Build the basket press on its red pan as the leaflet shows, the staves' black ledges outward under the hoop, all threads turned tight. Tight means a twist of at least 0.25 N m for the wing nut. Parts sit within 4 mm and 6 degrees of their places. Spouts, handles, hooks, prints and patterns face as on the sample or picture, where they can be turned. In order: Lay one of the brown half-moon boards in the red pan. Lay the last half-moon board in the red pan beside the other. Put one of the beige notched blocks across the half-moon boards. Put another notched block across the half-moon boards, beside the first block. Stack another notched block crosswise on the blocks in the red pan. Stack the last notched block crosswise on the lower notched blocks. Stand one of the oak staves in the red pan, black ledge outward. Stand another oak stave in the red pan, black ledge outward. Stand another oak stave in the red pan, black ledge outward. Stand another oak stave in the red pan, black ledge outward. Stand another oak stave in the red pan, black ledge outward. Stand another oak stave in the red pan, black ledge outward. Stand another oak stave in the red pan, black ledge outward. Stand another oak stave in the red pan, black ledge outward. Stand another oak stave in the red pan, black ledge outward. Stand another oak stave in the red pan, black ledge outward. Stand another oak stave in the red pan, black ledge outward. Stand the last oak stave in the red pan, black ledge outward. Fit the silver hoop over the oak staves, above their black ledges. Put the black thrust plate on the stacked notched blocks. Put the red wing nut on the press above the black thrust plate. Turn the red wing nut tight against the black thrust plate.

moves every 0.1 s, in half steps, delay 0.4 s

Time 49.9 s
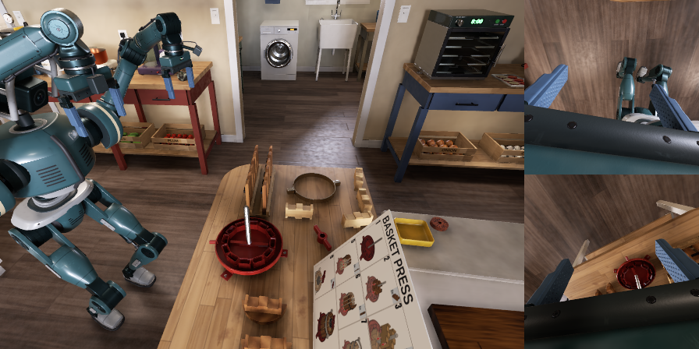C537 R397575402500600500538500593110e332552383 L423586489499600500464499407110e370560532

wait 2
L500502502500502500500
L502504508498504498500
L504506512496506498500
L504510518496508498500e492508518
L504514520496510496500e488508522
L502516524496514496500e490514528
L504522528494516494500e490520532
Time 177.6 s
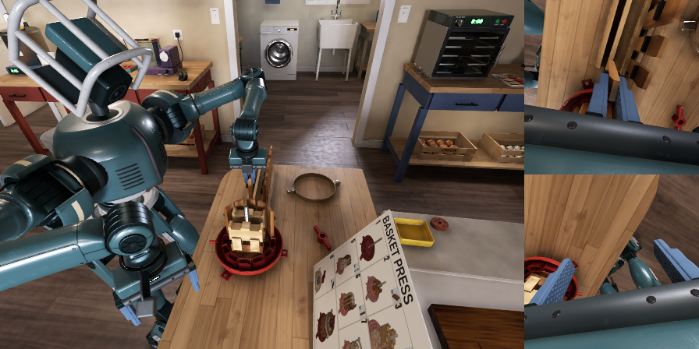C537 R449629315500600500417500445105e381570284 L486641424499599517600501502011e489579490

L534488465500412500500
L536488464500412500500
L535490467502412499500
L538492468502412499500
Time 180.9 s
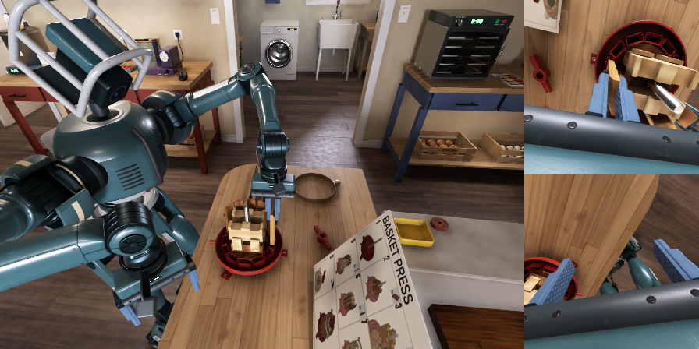C537 R449629315500600500417500445105e381570284 L503639380499598482401501510011e490567462

L500510500
L500510500
L500510500
L500510500
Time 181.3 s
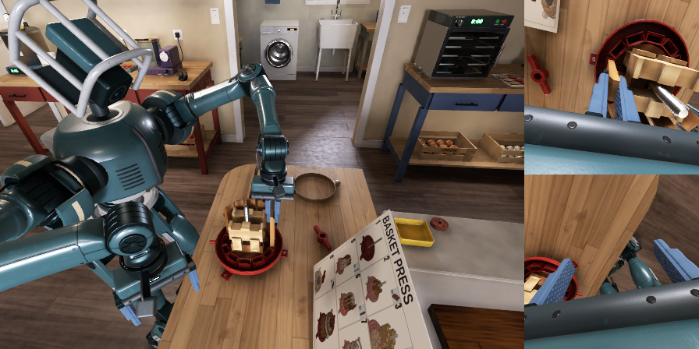C537 R449629315500600500417500445105e381570284 L503641380499598482401501510011e491568461

L500510500
L500510500
L500510500
L500508500
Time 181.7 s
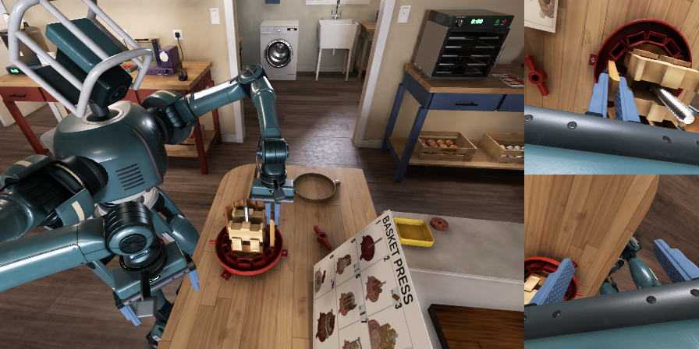C537 R449629315500600500417500445105e381570284 L503643380499598482401501510011e491569461

hold
hold
L500500500
hold
hold
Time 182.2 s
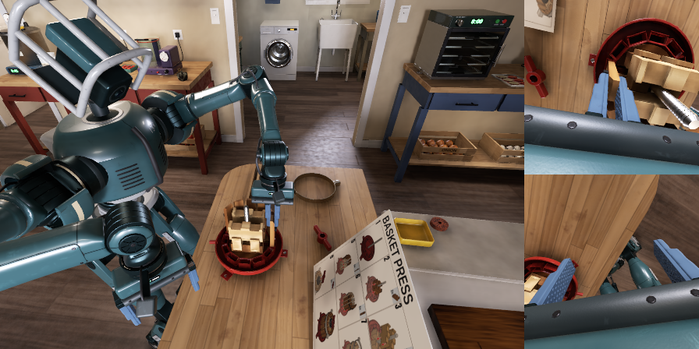C537 R449629315500600500417500445105e381570284 L503645380499598482401501510011e491570461

hold
L500500500500500500510
L500500500500500500508
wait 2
L500498500
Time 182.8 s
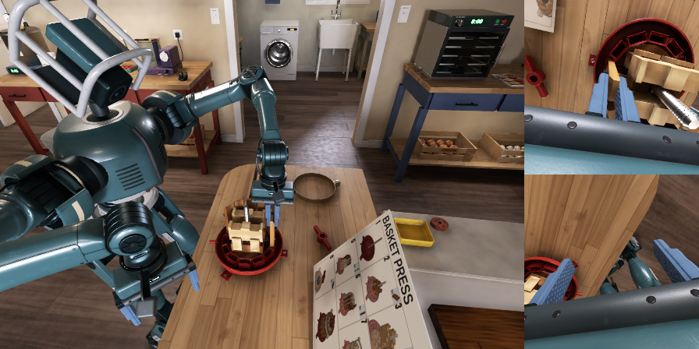C537 R449629315500600500417500445105e381570284 L503645380499598482401501510011e491570461

L500488500
L500476500
L500464500
L500460506
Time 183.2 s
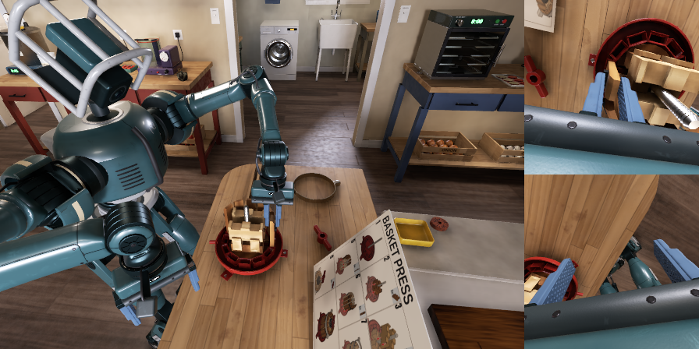C537 R449629315500600500417500445105e381570284 L503645380499598482401501511019e491570461

L500466517500502500500
L500478532500510500500
L500484551500520500500
L499488566503534501515
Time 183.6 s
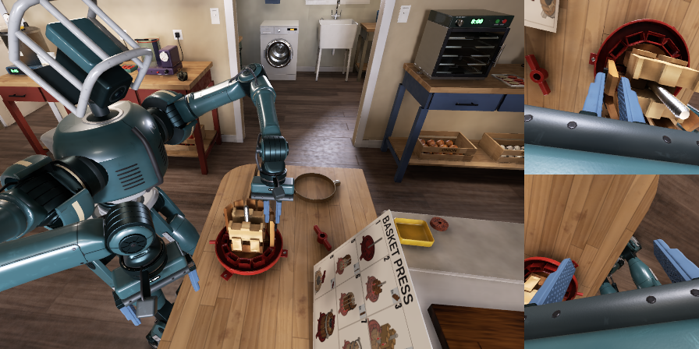C537 R449629315500600500417500445105e381570284 L503640380499598482401501510019e491568461

L498492575504554499500
L498494579504572499500
L499498583504582499500
L499500585506588498500
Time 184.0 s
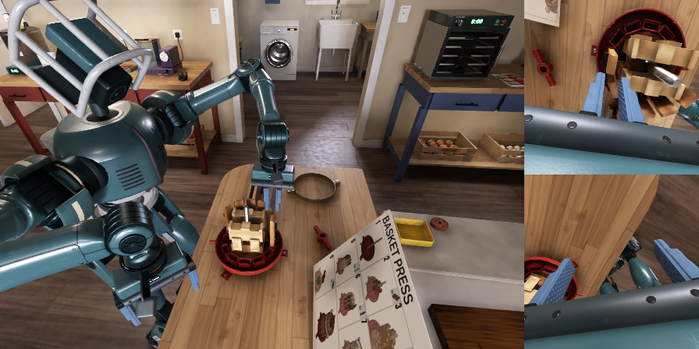C537 R449629315500600500417500445105e381570284 L503634387498598482402501518019e490566469

L499500583505590496500
L498500581503590497500e483510555
L501500582502590495500
L503500582502590495500
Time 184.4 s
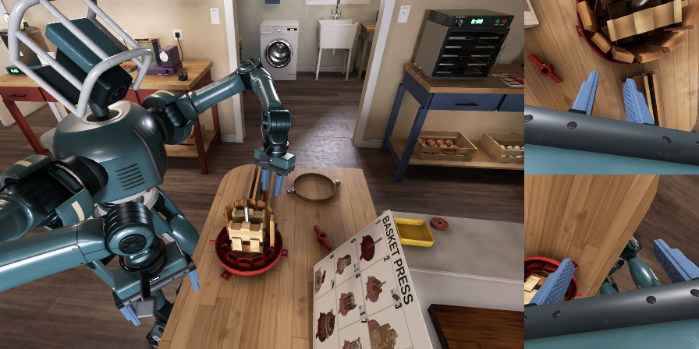C537 R449629315500600500417500445105e381570284 L503633404491599487423501563034e489570483

L503502582501588496500
L502504580499588496500
L501504582499590496500
L502504580499590496500
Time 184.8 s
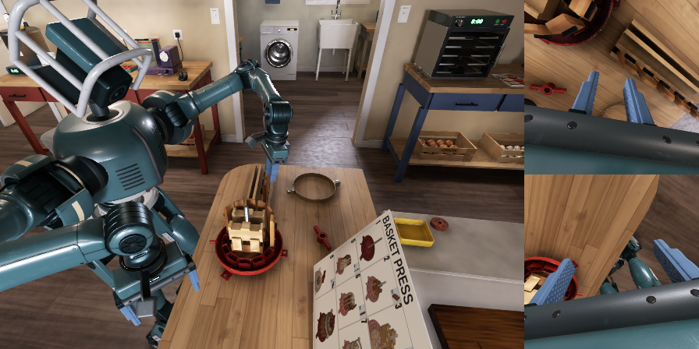C537 R449629315500600500417500445105e381570284 L503633422490599497480501598034e485574496

L502504580499590496500e455524560
L502506580497590497500e450526557
L502506580495590498500
L502508580496586499500
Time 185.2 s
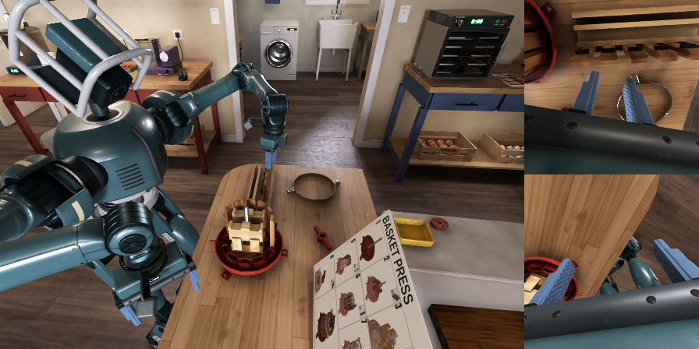C537 R449629315500600500417500445105e381570284 L503634440494600503546501589034e479580509

L501510584497580499500
L500514587497566499500
L500518580498542501500
L500520568501524502500
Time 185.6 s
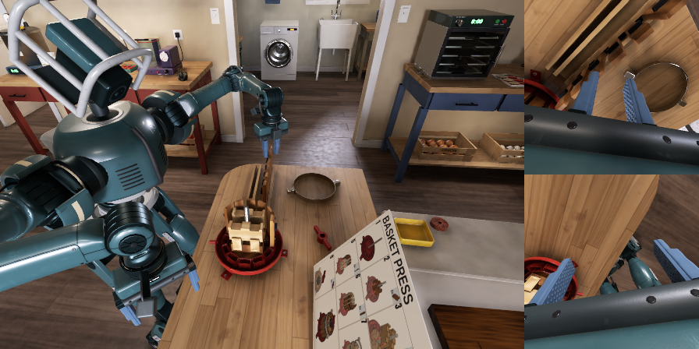C537 R449629315500600500417500445105e381570284 L503635458499600502592500540034e468587522

L500520542
L501518521
hold
hold
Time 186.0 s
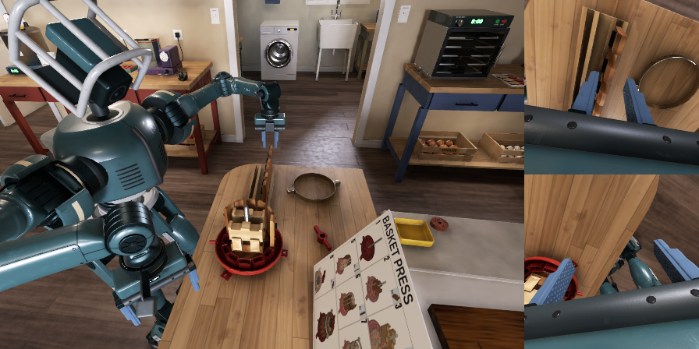C537 R449629315500600500417500445105e381570284 L504638476500600500600500493034e454595532

hold
L501508497499500498500
L503516497
L502530499497500499500
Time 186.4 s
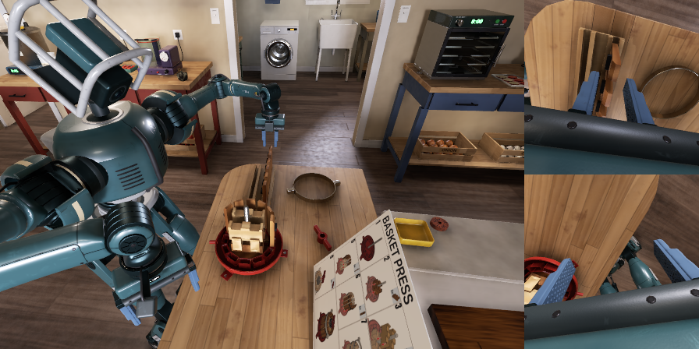C537 R449629315500600500417500445105e381570284 L504641483500600500599500489034e450598534

L502540499
L500534500
L500522500
hold
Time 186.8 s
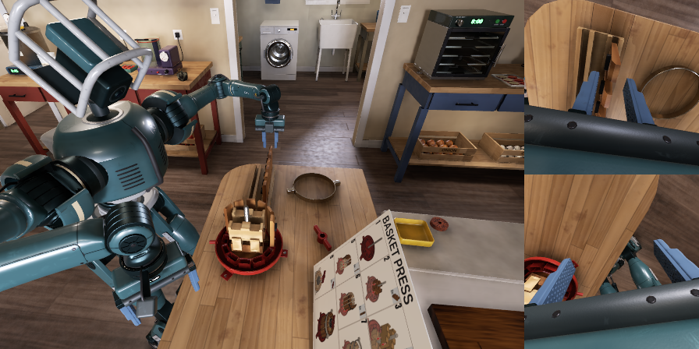C537 R449629315500600500417500445105e381570284 L504643482501600500599499489034e450598534

L500504500
hold
L500500500500500500466
hold
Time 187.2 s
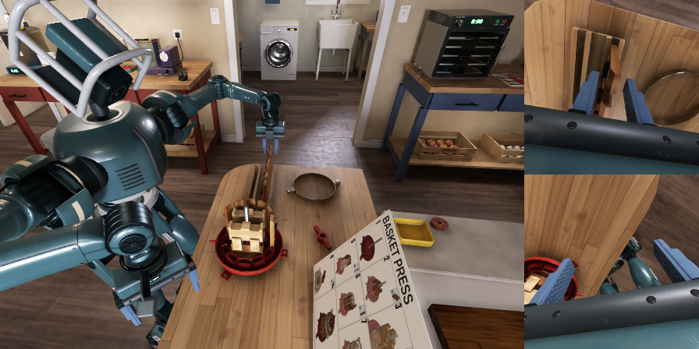C537 R449629315500600500417500445105e381570284 L504650482501600499599499489034e449599534

hold
hold
hold
L500500500
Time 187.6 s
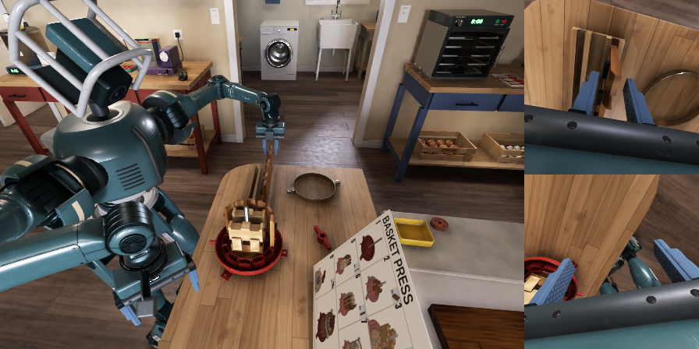C537 R449629315500600500417500445105e381570284 L504650482501600499599499489026e449599534

hold
hold
L500488500
L500476500
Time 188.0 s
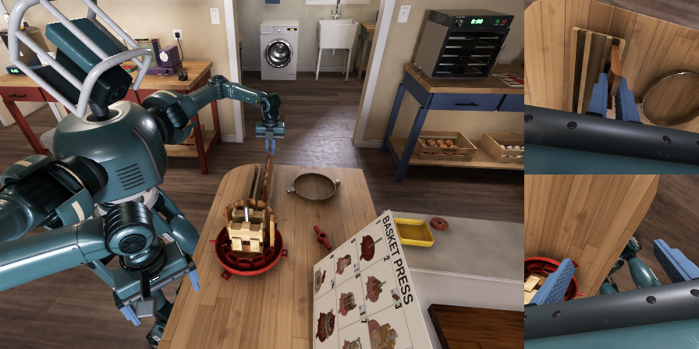C537 R449629315500600500417500445105e381570284 L504650482501600499599499489011e449599534

L498470501
L492470503
L477476508500498500500
L460482512500496500500
L443482507500492500500e460526512
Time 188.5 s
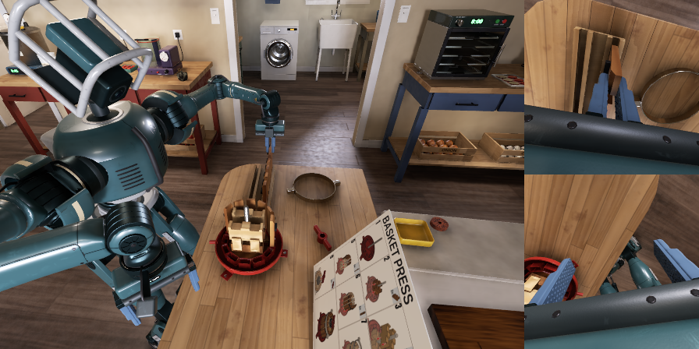C537 R449629315500600500417500445105e381570284 L504647482501600499599499489011e449599534

L435474497501486502500e469526508
L439464477501480502500
L450456454500472500500
L470448426500458500500
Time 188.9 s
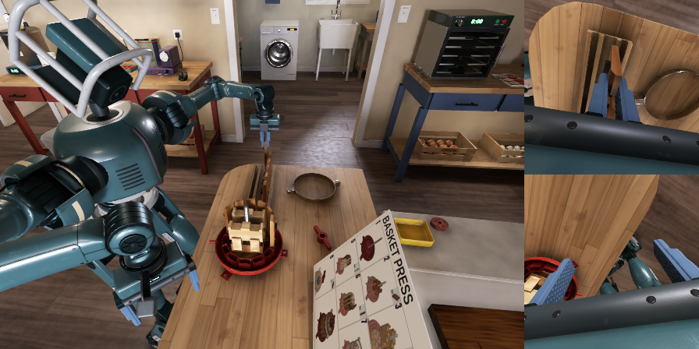C537 R449629315500600500417500445105e381570284 L497642484501600499600499491011e445600536

L487444405501444502500
L503444393500436500500
L516446387500430500500
L526448385498428501500e592412418
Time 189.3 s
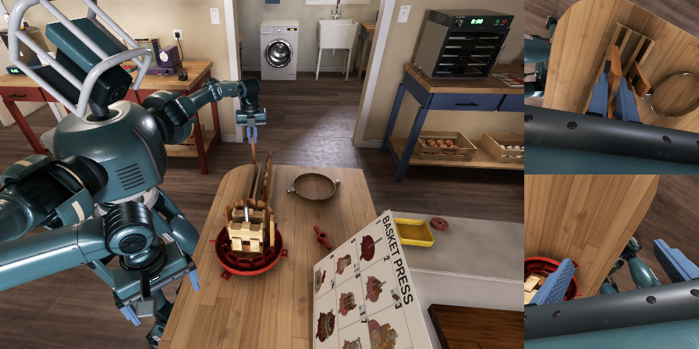C537 R449629315500600500417500445105e381570284 L485633477502600499599498510011e442603537

L531452386497428499500e577416410
L535454386499428498500e564422404
L539456387497428499500
L541456386497428499500
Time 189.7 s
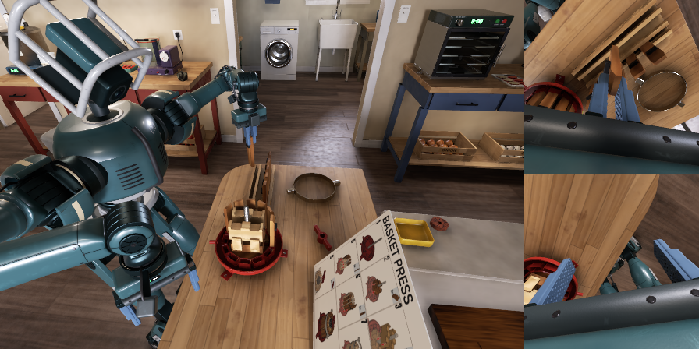C537 R449629315500600500417500445105e381570284 L486621453500600501583499556011e463587526

L541458386498428501500
L541464385500428500500
L541470385499430498500
L539476381499430498500
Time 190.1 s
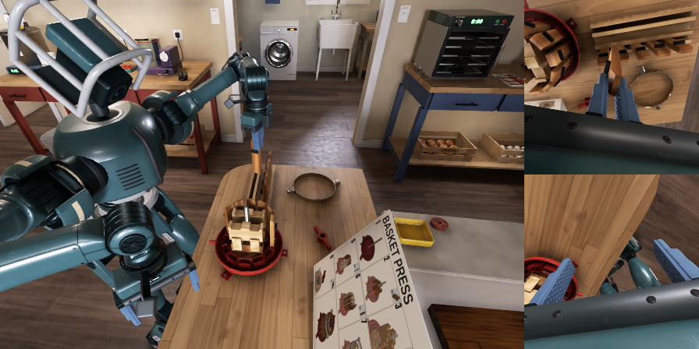C537 R449629315500600500417500445105e381570284 L494611429500600501542499591011e478569504

L539486381499428498500e501474373
L534502383499430498500
L527520389499434498500
L515548408499442498500
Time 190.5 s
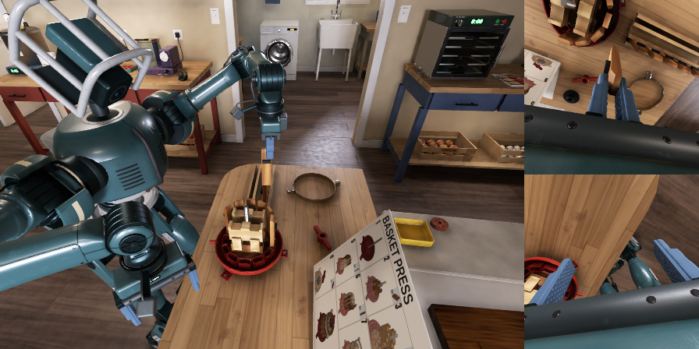C537 R449629315500600500417500445105e381570284 L503603403500600501489499599011e484559479

L506570430497450499500
L494592458497458499500
L484606478499466498500
L477598495500480500500
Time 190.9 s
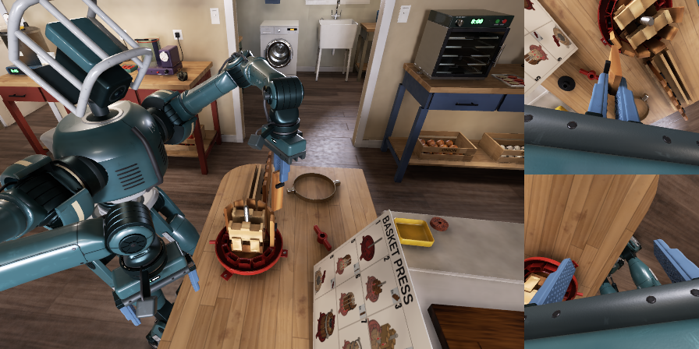C537 R449629315500600500417500445105e381570284 L509605378499600501442499581011e484557451

L479580505500490500500
L484554510
L490532508
L497512503
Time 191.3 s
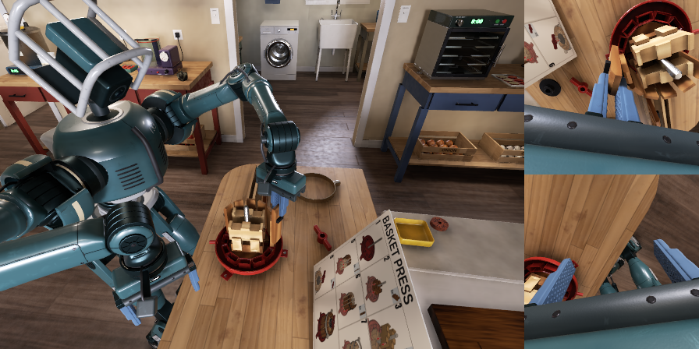C537 R449629315500600500417500445105e381570284 L506626370500600501421500561011e485563442

hold
L500500500
hold
hold
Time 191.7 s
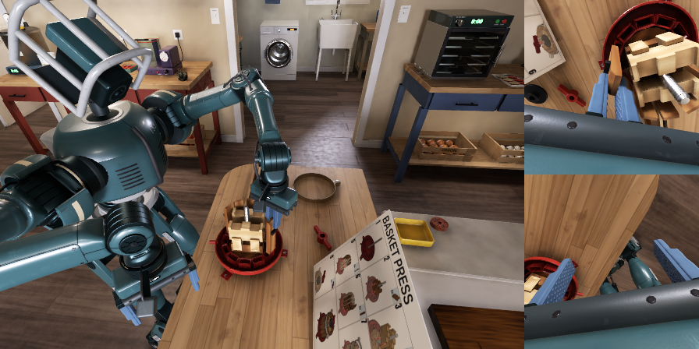C537 R449629315500600500417500445105e381570284 L503636371500600500419500559011e488567444

L499504503
L495506504
L495508504
L495508504501500502500
L495508504
L495508504
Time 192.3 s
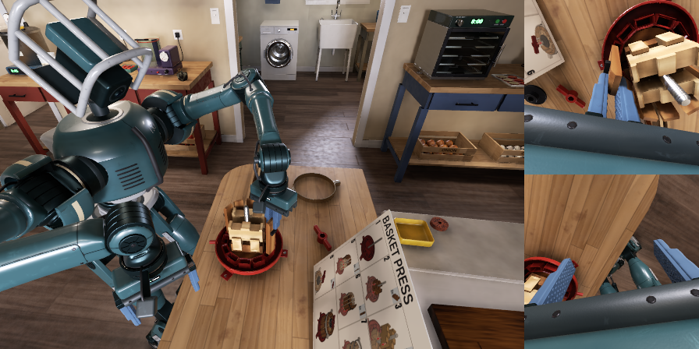C537 R449629315500600500417500445105e381570284 L503637372500600500419500559011e488567444

L497510503
L498510501
L500510500
L500510500
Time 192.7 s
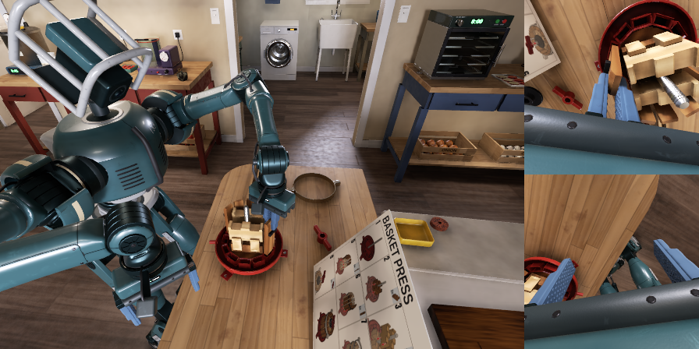C537 R449629315500600500417500445105e381570284 L502639373499600501419499559011e488568444

L500510500
L500510500
L500510500
L500510500
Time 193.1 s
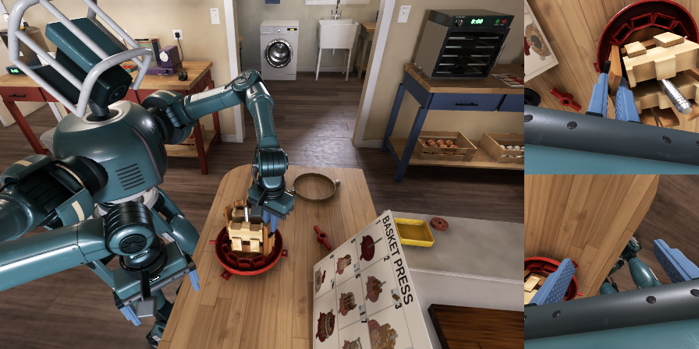C537 R449629315500600500417500445105e381570284 L502641373499600501419499559011e489569444

L500510500
L500510500
L500510500
L500508500
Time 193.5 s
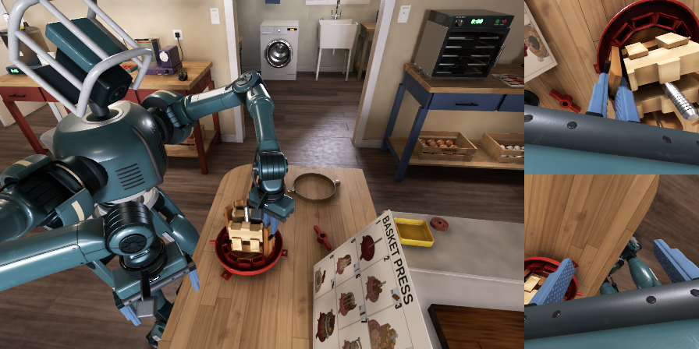C537 R449629315500600500417500445105e381570284 L502643373499600501419499559011e489570444

L498506501
hold
L500506500
hold
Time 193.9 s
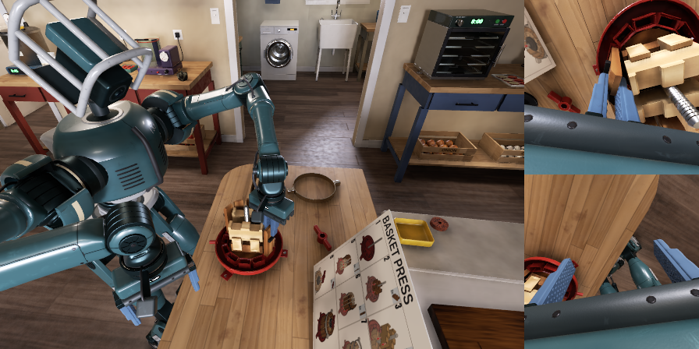C537 R449629315500600500417500445105e381570284 L502645373499600501419499559011e489571444

L500500500
hold
hold
hold
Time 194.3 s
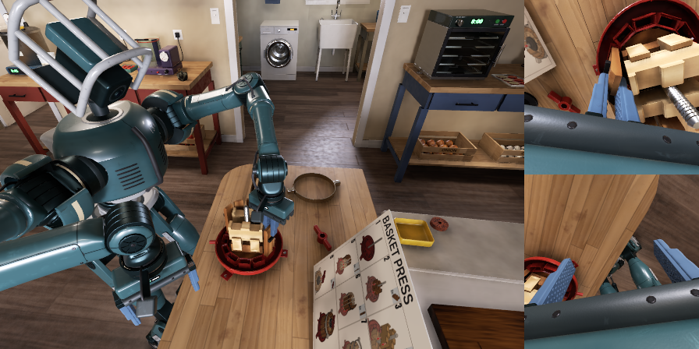C537 R449629315500600500417500445105e381570284 L502645373499600501419499559011e489571444

L500500500500500500510
L500500500500500500505
hold
L500494500
L500484500
L500470500
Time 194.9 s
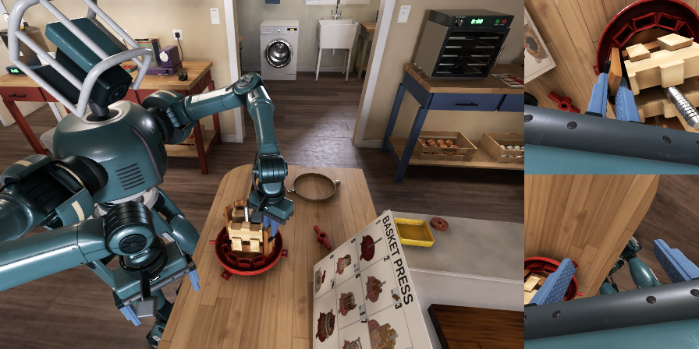C537 R449629315500600500417500445105e381570284 L502645373499600501419499559016e489571444

L501460502
L501462510500502500500
L501472523500504500500
L501480540500510500500
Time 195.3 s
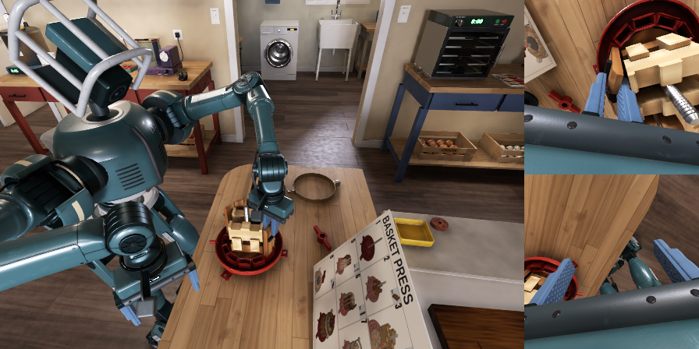C537 R449629315500600500417500445105e381570284 L501644373499600501419499559016e489570444

L500484555500520500518
L501490570500538500500
L502492580500554500500
L503494588501568502500
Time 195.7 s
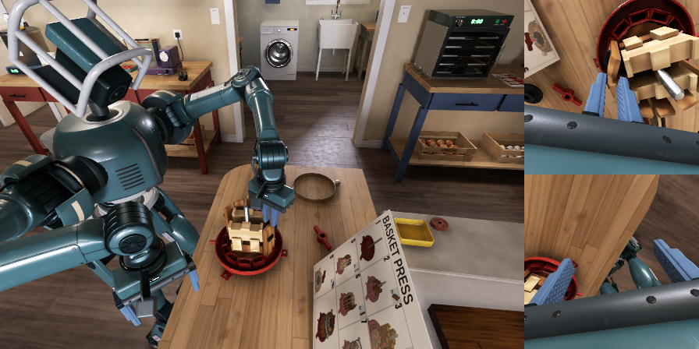C537 R449629315500600500417500445105e381570284 L502636375499600501420499560016e488566448

L502496592501580502500
L503500594500586500500
L502500592500586500500
L500502593502588499500e480518589
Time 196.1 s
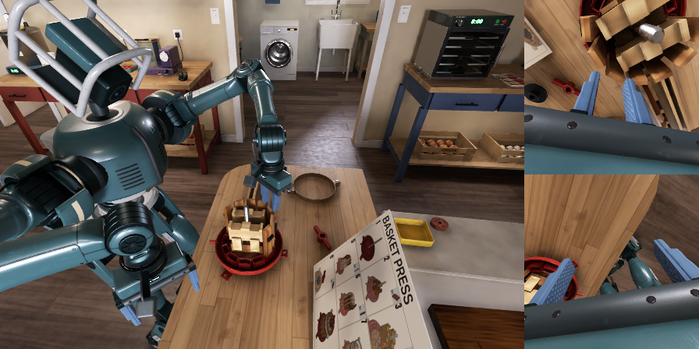C537 R449629315500600500417500445105e381570284 L502633390500600500439500580034e489565463

L501502595500588500500e473520588
L503502594501588502500
L502504592501586502500
L502504592502586499500
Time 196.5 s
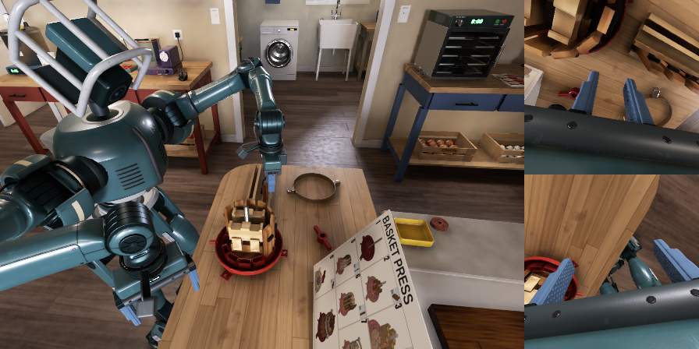C537 R449629315500600500417500445105e381570284 L502633411500600500498500600034e488569484

L501504595502588499500
L501506595501588502500
L502508592501586502500
L502510592501578502500
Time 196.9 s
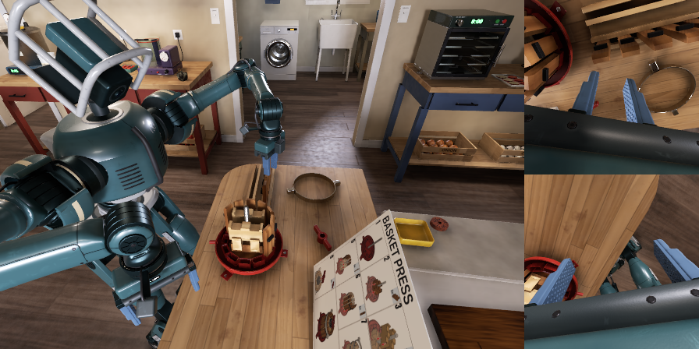C537 R449629315500600500417500445105e381570284 L503633431500600500560500580034e481575504

L501512595503568501500
L501516589502546499500
L501520576500526500500
L501520552501512502500
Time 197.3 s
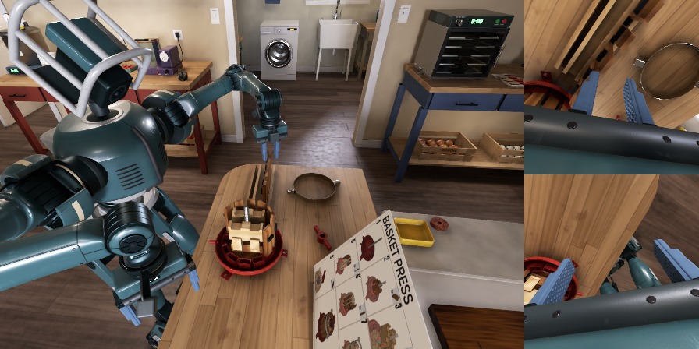C537 R449629315500600500417500445105e381570284 L503635452501600499596499526034e470585520

L502520529
L499512511
hold
L500500500
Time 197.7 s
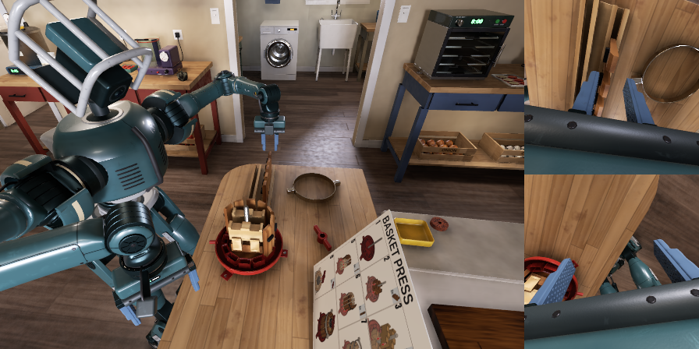C537 R449629315500600500417500445105e381570284 L503638471501600499599499490034e457594530

hold
hold
L500506500499500498500
L500516500
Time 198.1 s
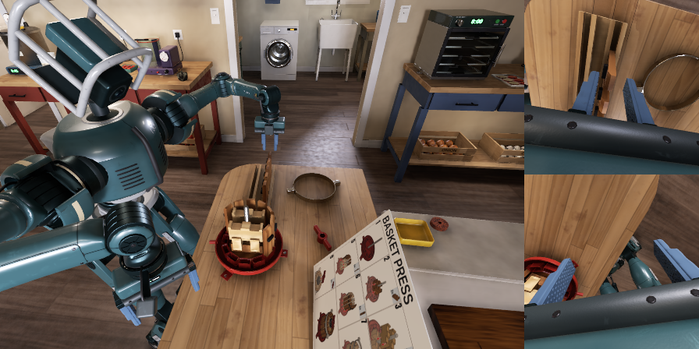C537 R449629315500600500417500445105e381570284 L503641475500600500599500488034e454595532

L500530500
L500540500
L500536500
L500526500
L500514500
